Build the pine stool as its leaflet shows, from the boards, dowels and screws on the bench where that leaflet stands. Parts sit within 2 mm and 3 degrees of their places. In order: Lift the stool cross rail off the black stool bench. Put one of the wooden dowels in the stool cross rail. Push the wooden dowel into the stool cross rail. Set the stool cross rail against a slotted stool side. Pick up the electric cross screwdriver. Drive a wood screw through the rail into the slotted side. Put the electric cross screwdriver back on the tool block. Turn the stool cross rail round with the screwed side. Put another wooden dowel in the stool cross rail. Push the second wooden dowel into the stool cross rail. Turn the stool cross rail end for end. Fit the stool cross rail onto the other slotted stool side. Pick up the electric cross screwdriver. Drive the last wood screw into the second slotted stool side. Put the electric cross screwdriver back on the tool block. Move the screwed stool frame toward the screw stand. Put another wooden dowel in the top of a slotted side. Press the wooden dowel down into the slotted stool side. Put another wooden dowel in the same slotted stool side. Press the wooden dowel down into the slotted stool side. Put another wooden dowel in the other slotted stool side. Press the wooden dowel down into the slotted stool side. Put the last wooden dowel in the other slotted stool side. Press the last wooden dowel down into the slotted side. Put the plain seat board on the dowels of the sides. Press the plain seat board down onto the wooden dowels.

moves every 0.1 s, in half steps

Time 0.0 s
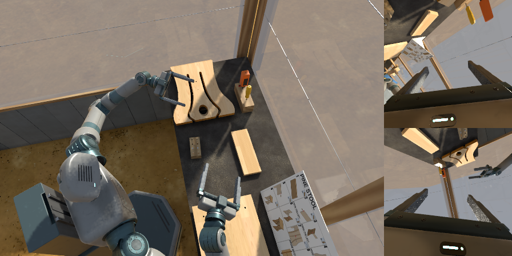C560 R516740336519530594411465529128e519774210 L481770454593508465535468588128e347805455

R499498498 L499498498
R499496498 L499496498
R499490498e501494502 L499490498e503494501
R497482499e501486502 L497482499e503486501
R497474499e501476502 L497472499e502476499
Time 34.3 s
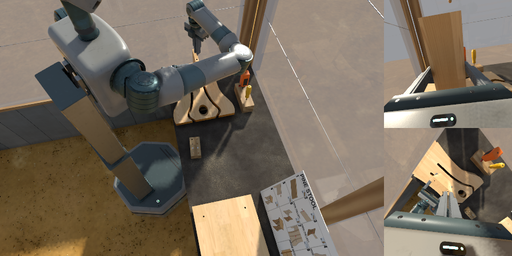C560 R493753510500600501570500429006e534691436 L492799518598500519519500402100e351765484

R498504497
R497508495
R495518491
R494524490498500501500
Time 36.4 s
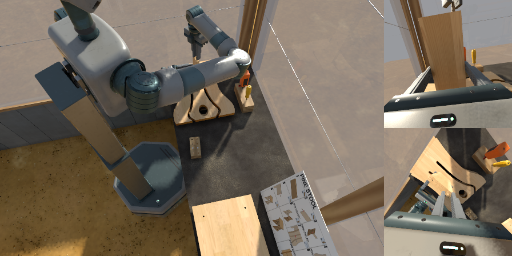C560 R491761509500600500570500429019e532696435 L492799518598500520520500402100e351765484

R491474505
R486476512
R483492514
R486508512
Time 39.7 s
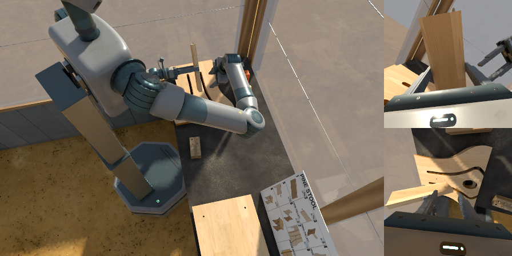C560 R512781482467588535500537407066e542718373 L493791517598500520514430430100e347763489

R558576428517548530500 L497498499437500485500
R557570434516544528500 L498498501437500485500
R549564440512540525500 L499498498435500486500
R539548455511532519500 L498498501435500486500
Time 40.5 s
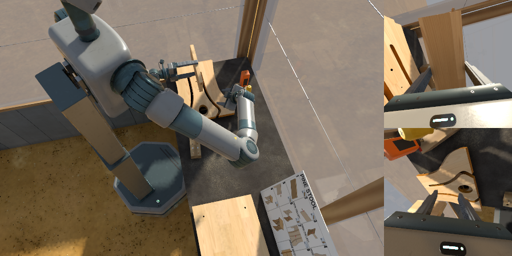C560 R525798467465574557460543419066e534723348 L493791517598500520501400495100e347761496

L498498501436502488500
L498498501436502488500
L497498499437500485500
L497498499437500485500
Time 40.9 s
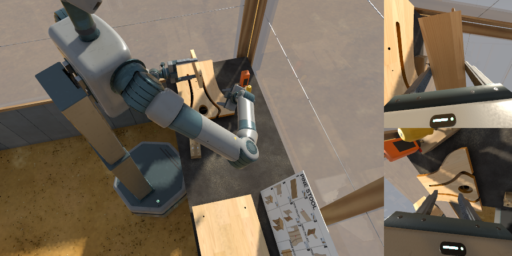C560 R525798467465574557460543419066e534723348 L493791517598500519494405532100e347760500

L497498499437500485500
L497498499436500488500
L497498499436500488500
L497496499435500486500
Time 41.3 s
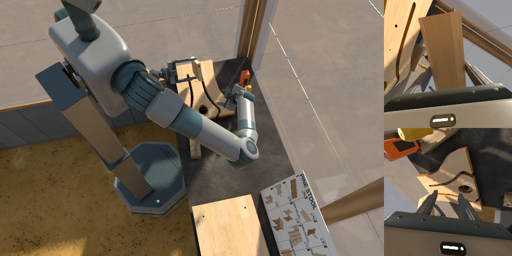C560 R525798467465574557460543419066e534723348 L493791517598501520488424563100e348759504

L497496499435500486500
R497498499 L499498498435500486500
L499498498435500486500
L498498501437500485500
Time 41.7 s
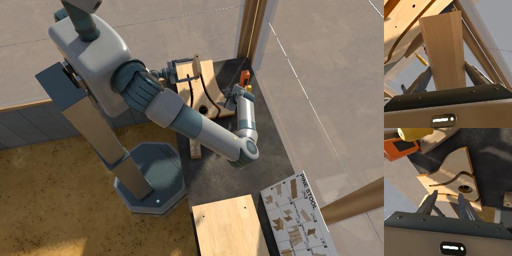C560 R525798467465574557460543419066e534723348 L493791517598500520483449584100e348757508

L497502499438500487500
L497504499442500487500
L499504498447500488500
L497502499458500491500
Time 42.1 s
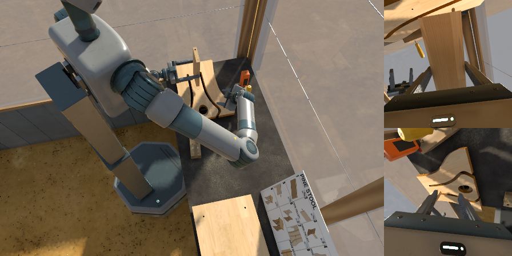C560 R525798467465574557460543419066e534723348 L493792517598500520481486597100e350756512

L497502499471500493500
hold
L497498499492500498500
hold
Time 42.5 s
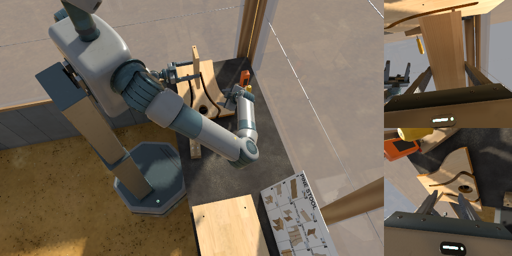C560 R525798467465574557460543419066e534723348 L492793517598500519481499598100e350755513

hold
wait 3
R496498500 L498498501
L497498502
R494496501
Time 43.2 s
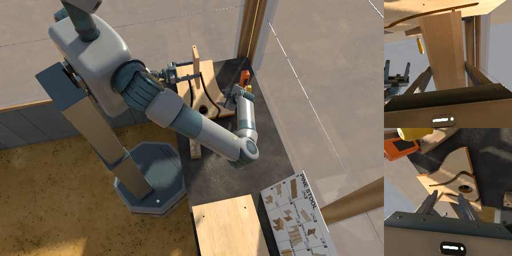C560 R525798467465574557460543419066e534723348 L492793518598500519481500598100e350755513

hold
hold
hold
L497500499
L498504501
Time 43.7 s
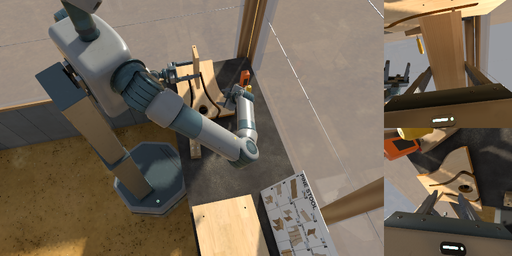C560 R524798467465574557460543419066e534723348 L492793518598500519481500598100e350755513

L500512500
L500518500
L499524498
L497526499
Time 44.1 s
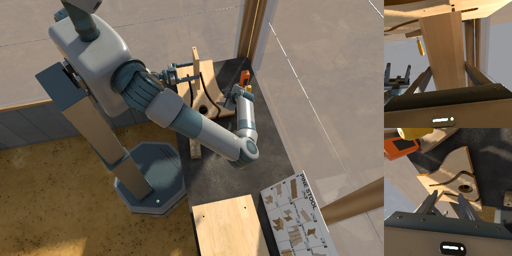C560 R524798467465574557460543419066e534723348 L492796518598500519481500598100e352755513

L497526499
L499524498
L499524498
L497528499
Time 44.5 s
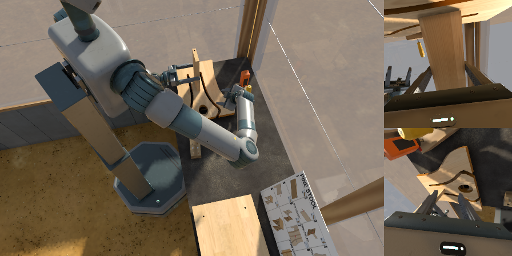C560 R524797467465574557460543419066e534723348 L492799518598500520480499598100e354756513

L497528499
L497528499
R501500502
hold
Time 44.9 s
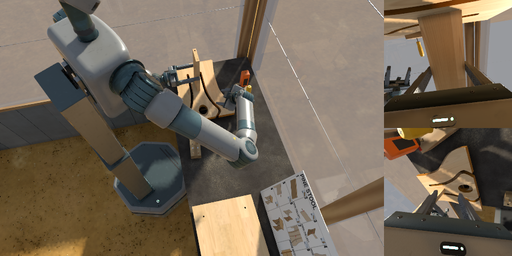C560 R524797467465574557460543419066e534723348 L493799518598497520480500598100e356756513

hold
R507498508497498495500
R513498515493496488500
R525496532488494475500
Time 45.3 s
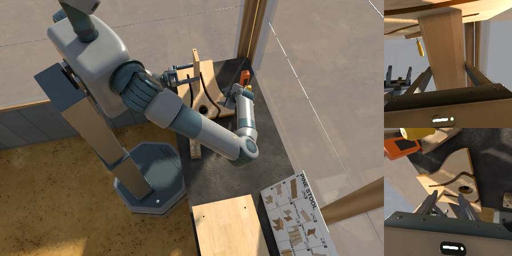C560 R525797468467577555462543418066e534723350 L493800518598497520480500598100e356756513

R537494546482490460500
R551490558476486449500
R562488569471484441500
R570484575468484435500
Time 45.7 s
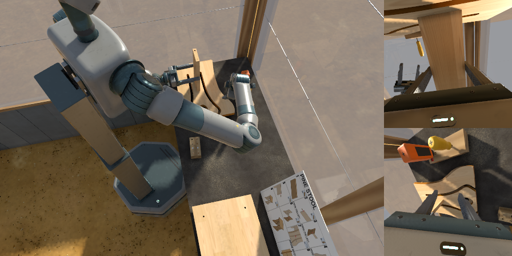C560 R533797477486589542481539410066e539721363 L493800518598497520480500598100e356756513

R574482578468484431500
R574478578468484431500e512474647
R574476578468484431500
R574474578468484431500
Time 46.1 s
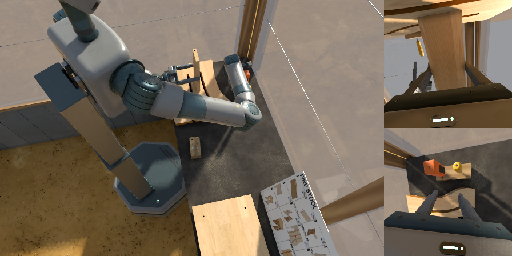C560 R544794488513595528499528404066e541718385 L493800518598497520480500598100e356756513

R572474579469484433500
R566474573471484436500
R560474565474486441500e472476621
R546480550479488454500
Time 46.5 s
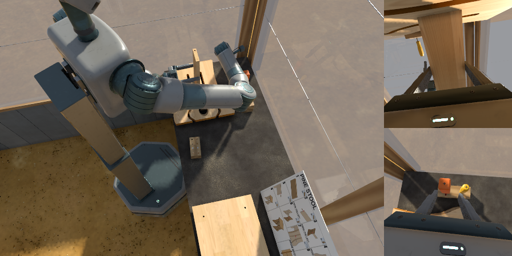C560 R556790501547587514516507402066e538715407 L493800518598496520480500598100e356756513

R534484536484492468500
R519492521
R508496509495498491500
hold
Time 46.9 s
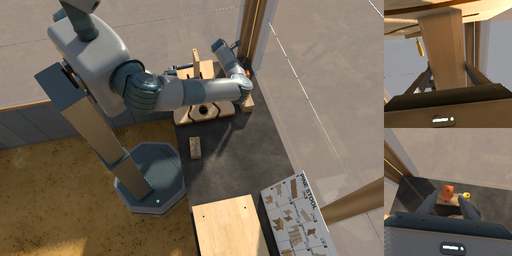C560 R559788504556582511519500402066e535713416 L493800518598496520480500598100e356756513

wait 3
R502500499
R504502500
hold
hold
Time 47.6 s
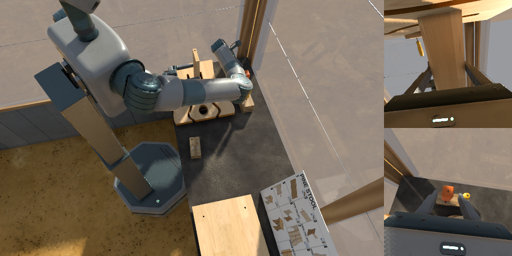C560 R559789505556582511519500402066e535713416 L493800518598496520480500598100e356756513

hold
hold
R502506499
R504516500
R510532501502500499500
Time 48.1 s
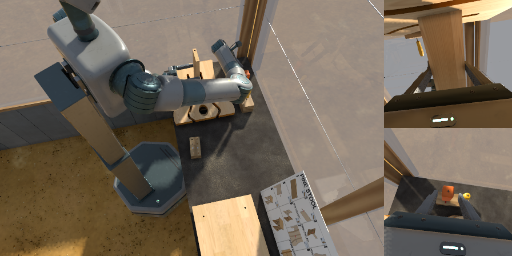C560 R559789505556582511519500402066e535713416 L493800518598496520480500598100e356756513

R515546503
R520556503
R522562502
R523564503e479520512
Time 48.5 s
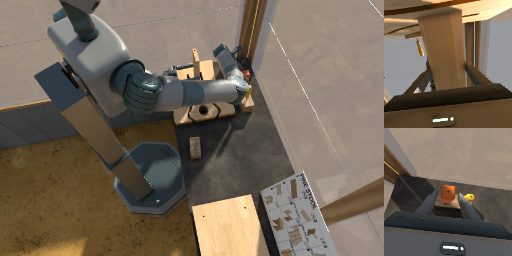C560 R562798505557582511519500402066e532717417 L493800518598496520480500598100e356756513

R521566504
R524566505
R524564505
R521558504
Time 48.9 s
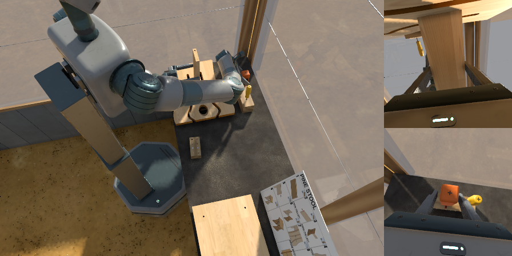C560 R566809506557582511519500402066e528720420 L493800518598496520480500598100e356756513

R517548502
R513534502
R510520501
hold
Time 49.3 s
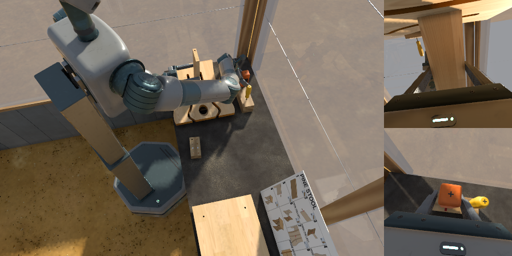C560 R568815506557582511519500402066e524723423 L493800518598496520480500598100e356756513

hold
R500502500
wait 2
R500500500500498500460
R500500500500498500460
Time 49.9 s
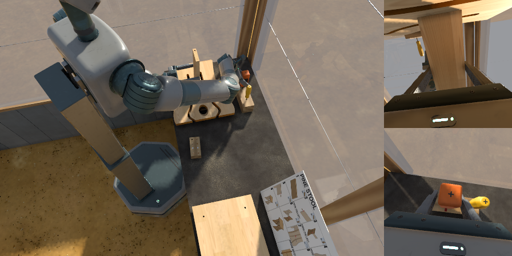C560 R568815507557582512519500402061e524723423 L493800518598496520480500598100e356756513

R502500499500500500460
R502500499500500500490
R502494499500500500490 L496524498
R502486499500500500490 L496520498
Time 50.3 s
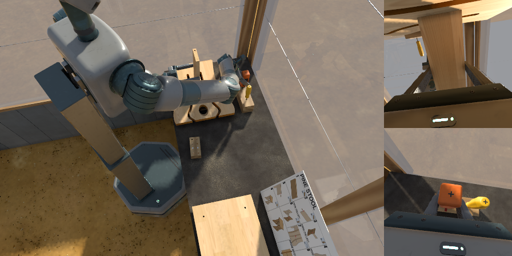C560 R569815506556582512520500402042e524723423 L493800518598496520480500598100e356756513

R502466499 L496510498499502507500
R499440498e532470487 L496498498498502505500
R499416498e540460482 L496480498500500504500
R499396498e545452482 L498460497504500502500
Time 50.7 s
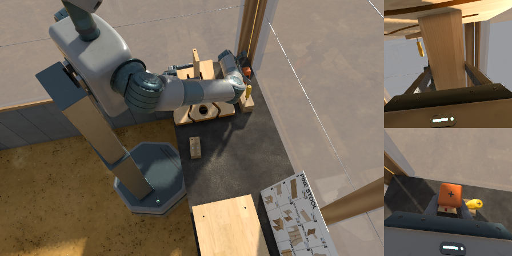C560 R569807507556582512520500402042e528720420 L493800518598498520480500598100e355756513

R497388495498496501500e546448479 L498436492510500501500
R493384492494488501500e546442481 L502412487521500500500
R490390487489476504500e547440478 L502396478530500499500
R487400482481464506500e548436475 L506388469538500499500
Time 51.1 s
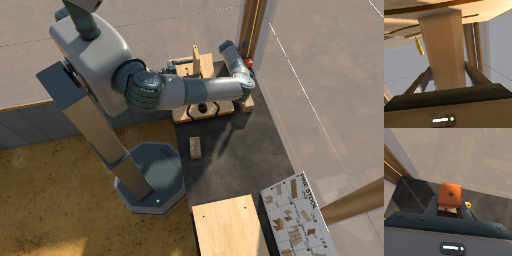C560 R568789506555583513528497404042e536711416 L493788516598500520481487597100e348756510

R484412477474454508500e546436472 L507386468547500501500
R481426470473450509500e542438469 L510392465549502502500
R475436464473448509500e539442467 L509396467550502504500e495540365
R469446458474448510500e534448462 L507406471550502504500e516548312
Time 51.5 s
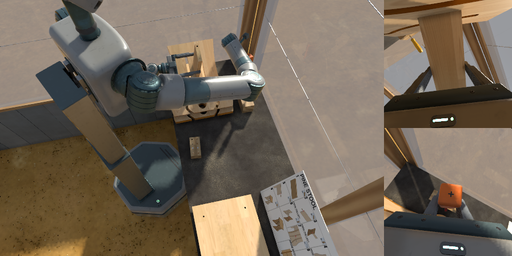C560 R565778502547587515553485416042e544701410 L494773511598499518483460590100e344760495

R465454453476448511500e532452459 L501416474550500504500e533544298
R459460443476448511500 L496428481554498506500e540528335
R448468433475442512500 L494442485559496510500e535514386
R439474424473436513500 L498448485563498510500e525506442
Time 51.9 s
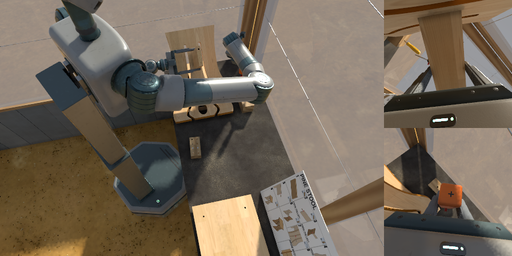C560 R559772493537592515576479438042e549694402 L495762508598499518486435575100e348766465

R431484415474432515500 L501456486568500510500e512502489
R426492409475430516500 L500468484570500511500e500500516
R422502402478430517500 L501486481571502513500e493500532
R418508399479430519500 L501500481571502513500
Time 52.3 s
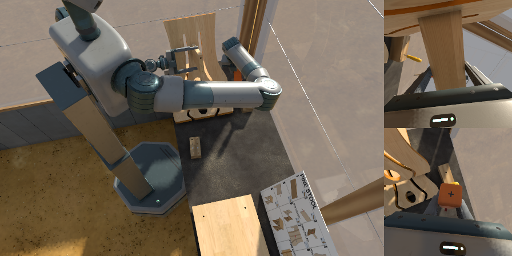C560 R548772479524596515595481475042e553688390 L495759506598499517491412547100e349766462

R416516396481430520500 L501516481571502513500
R413520395484428521500 L500528484573500512500
R409526393487428521500 L500536484574500513500
R409528391489428522500e502494423 L500540484574500513500
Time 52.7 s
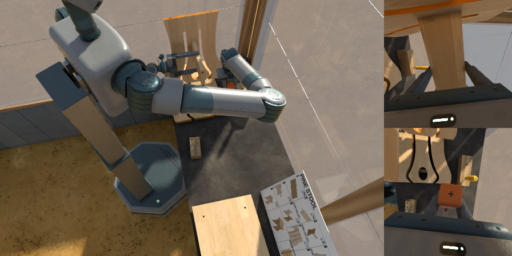C560 R534776462508599512598491515042e555687377 L496764503599500517497401513100e347766468

R407530392493428525500e499496425 L499542482575502515500
R406532390496430525500e496498424 L497544483575502515500
R404534391499432526500e493504423 L495544482575502515500
R402534392501432527500e490508425 L489544481577500514500
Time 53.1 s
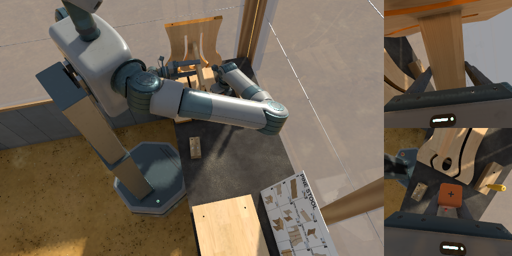C560 R522781447492599510588502547042e554687364 L496771501599501516504402481100e346765472

R400534391507434528500e485510426 L483544478577500514500
R398534392510434529500e485510424 L473542476577500514500
R395534392515436531500e481510421 L463544475575502515500
R394534394518436531500 L454544475574502513500
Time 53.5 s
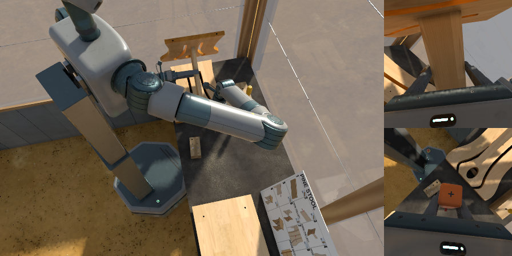C560 R504788428471595508560512579042e552689352 L492780497599502517512420441100e343765471

R394534394522440531500 L448544477574500513500
R395534399525442532500 L443544480574500513500
R398536404528446530500 L442544487572500514500
R409536416527452528500 L441544497572500514500
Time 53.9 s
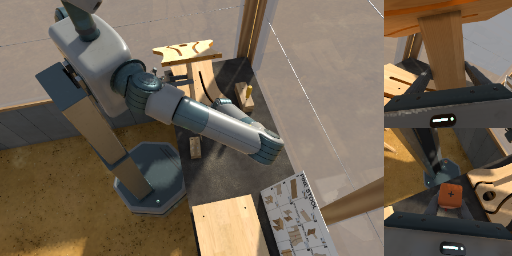C560 R487794412452587508530507595042e547691340 L483789494598503518517449416100e337763468

R426534434524464523500 L442544512571500513500
R448530453518474515500 L447544523567500513500
R469522474 L455538535562500513500
R484514488505492504500 L465534536553500512500
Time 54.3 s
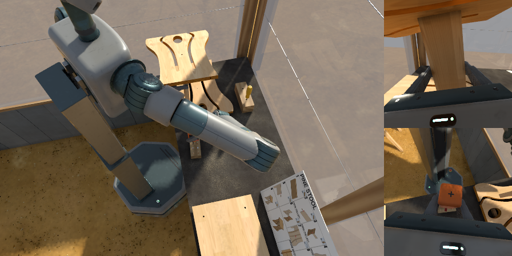C560 R479799405444582509516500599042e544694335 L475796498598504519519484403100e332761467

R493506495 L476522530541500507500
L483512523527500503500
L489502513516500500500
L494498506
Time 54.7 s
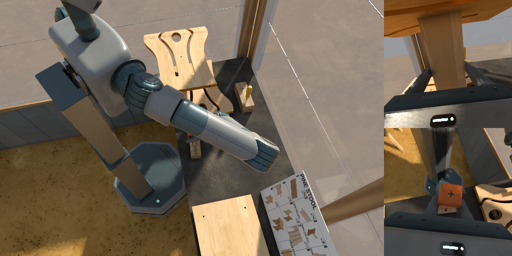C560 R479800404443582509515500599042e544695335 L473800501598504519519498402100e332761468

hold
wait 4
R496496500
R496494500
hold
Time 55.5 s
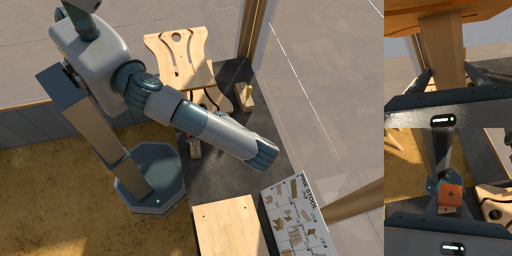C560 R479800404443582509515500599042e544695335 L473800501598504519519499402100e332761469

hold
hold
R496500500e504498507
R494504501e503502510
R495508503e503506514
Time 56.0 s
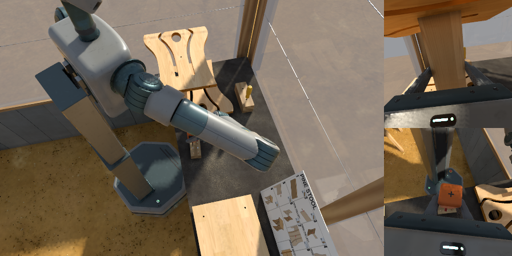C560 R479800404443582509515500599042e544695336 L473800501598504519519499402100e332761469

R496514505
R495516503
R497518502
R496518500
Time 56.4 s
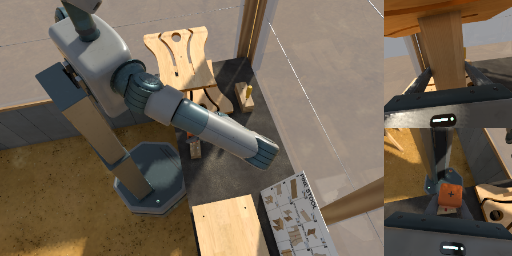C560 R478803405443582509515500599042e545697337 L473800501598504519519499402100e332761469

R497516499
R497512499
hold
hold
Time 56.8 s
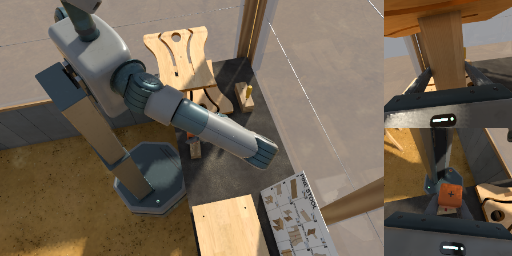C560 R478805405443582509515500599042e544698338 L473800501598504519519499402100e332761469

hold
R499504498
R499500498499502498500
R497492499
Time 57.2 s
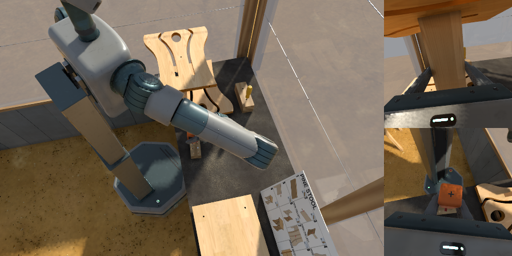C560 R478805405443581509514500599042e544698338 L473800501598504519519498402100e332761469

R496482498
R497468499 L497490499503500498500
R497456499
R496444500
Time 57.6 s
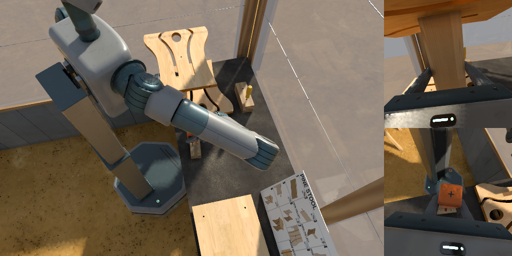C560 R478801405443582509515500599042e545696337 L473800501598505519519499402100e332761469

R495436498 L497492499
R497440499
R497452499
L497492499
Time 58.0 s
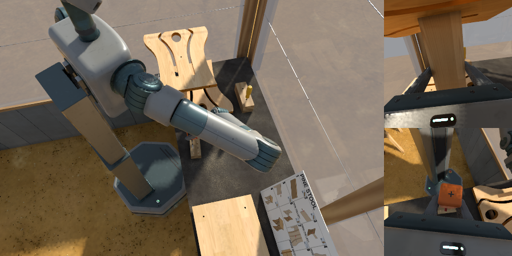C560 R478793405444582509515500599042e545692334 L473800501598504519519499402100e332761469

hold
R497492499
hold
R497496499
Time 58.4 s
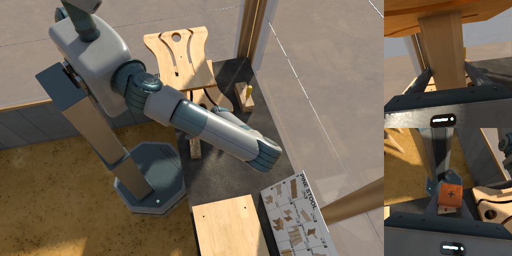C560 R478791405443582509515500599042e545691333 L473800501598505519519499402100e332761469

hold
R497492499 L497494499505500497500
R498482501 L498496501507500496500
R500462504500504500500 L498500501509500495500
R506436510500510500500e502464483 L497506502508498493500
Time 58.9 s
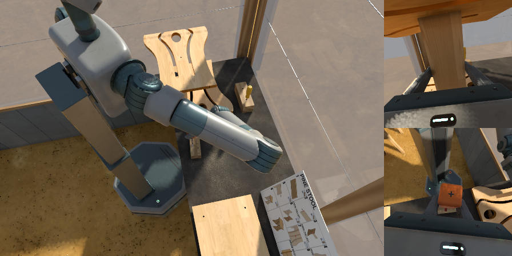C560 R478790405443582509515500599042e545690332 L473800501598504519519500402100e332762468

R517412522500518500500 L497512502506498494500
R532396537500524500500 L497516502
R544392549500530500500 L498514501
R554394559501532502500 L498510501504500500500
